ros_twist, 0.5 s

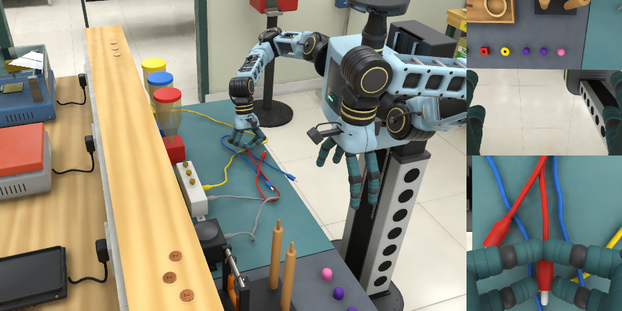R 323 -195 824, -1 36 -93, 100 4 0, 0, tips 18 -6 107, 19 5 106, -19 13 108, -19 -12 108. L 360 415 1167, 0 0 -100, 0 -100 0, 112, tips 19 66 131, 19 -66 131, -19 -66 131, -19 66 131. Base. Camera 780 987 1690, -26 -78 -57, -95 32 1

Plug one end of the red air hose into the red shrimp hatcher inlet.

right_twist: {linear: {x: 0.138, y: -0.044, z: -0.029}, angular: {x: 0.00, y: -0.01, z: 0.47}}
right_gripper: {position: 0.000}
right_thumb: {thumb_x: 0.000, thumb_y: 0.001, thumb_z: -0.003}
right_index: {index_x: 0.000, index_y: -0.001, index_z: -0.003}
right_middle: {middle_x: 0.000, middle_y: -0.001, middle_z: -0.002}
right_ring: {ring_x: 0.000, ring_y: 0.003, ring_z: -0.002}
left_twist: {linear: {x: 0.000, y: 0.000, z: 0.000}, angular: {x: 0.00, y: 0.00, z: 0.00}}
left_gripper: {position: 0.112}
left_thumb: {thumb_x: 0.000, thumb_y: 0.000, thumb_z: 0.000}
left_index: {index_x: 0.000, index_y: 0.000, index_z: 0.000}
left_middle: {middle_x: 0.000, middle_y: 0.000, middle_z: 0.000}
left_ring: {ring_x: 0.000, ring_y: 0.000, ring_z: 0.000}
cmd_vel: {linear: {x: 0.000, y: 0.000}, angular: {z: 0.000}}
